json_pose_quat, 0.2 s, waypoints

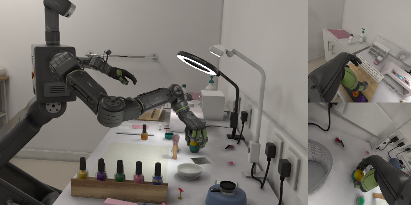R 499 -495 34, -1 0 -100, 50 -87 0, 34, tips 15 21 124, 23 69 125, 6 70 125, -10 40 60, -21 40 55. L 455 155 191, 41 -70 -58, -86 -51 0, 61, tips 15 -9 124, 24 -84 126, 7 -84 126, -10 -40 66, -21 -40 59. Base. Camera -149 -1512 455, 40 89 -21, 91 -41 3
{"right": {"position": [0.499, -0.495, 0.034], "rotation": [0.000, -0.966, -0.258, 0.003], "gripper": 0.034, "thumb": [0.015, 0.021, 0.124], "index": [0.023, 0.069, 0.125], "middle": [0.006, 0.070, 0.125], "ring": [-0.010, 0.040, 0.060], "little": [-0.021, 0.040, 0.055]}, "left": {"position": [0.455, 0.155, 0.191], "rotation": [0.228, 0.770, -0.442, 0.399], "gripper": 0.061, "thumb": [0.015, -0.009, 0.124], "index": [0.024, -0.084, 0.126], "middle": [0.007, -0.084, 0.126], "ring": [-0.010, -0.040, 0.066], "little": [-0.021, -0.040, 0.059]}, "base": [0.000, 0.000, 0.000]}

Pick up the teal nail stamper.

{"right": {"position": [0.499, -0.495, 0.051], "gripper": 0.019, "thumb": [0.017, 0.043, 0.119], "index": [0.022, 0.059, 0.122], "middle": [0.006, 0.060, 0.122], "ring": [-0.010, 0.041, 0.058], "little": [-0.021, 0.040, 0.053]}, "left": {"position": [0.456, 0.149, 0.194], "rotation": [0.270, 0.773, -0.430, 0.380], "index": [0.024, -0.085, 0.126]}}
